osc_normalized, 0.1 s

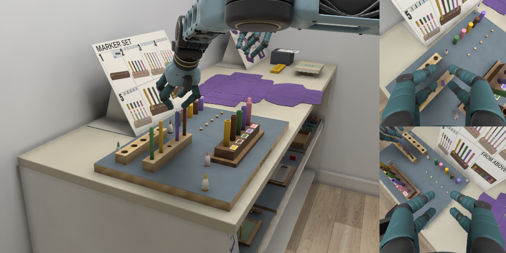R 518 -253 248, 38 39 -84, 71 -71 0, 27, tips 19 -22 131, 19 22 131, -19 22 131, -19 -22 131. L 589 89 161, 38 -39 -84, -71 -71 0, 20, tips 19 18 131, 19 -18 131, -19 -18 131, -19 18 131. Base. Camera 151 905 456, 41 -84 -37, -89 -45 3

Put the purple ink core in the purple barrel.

[0.000, 0.000, 0.000, 0.000, 0.000, 0.000, 0.51, 0.000, 0.000, 0.000, 0.000, 0.000, 0.000, 0.000, 0.000, 0.000, 0.000, 0.000, 0.000, 0.001, 0.002, -0.030, 0.000, 0.000, 0.000, 0.64, 0.000, 0.000, 0.000, 0.000, 0.000, 0.000, 0.000, 0.000, 0.000, 0.000, 0.000, 0.000, 0.000, 0.000, 0.000]
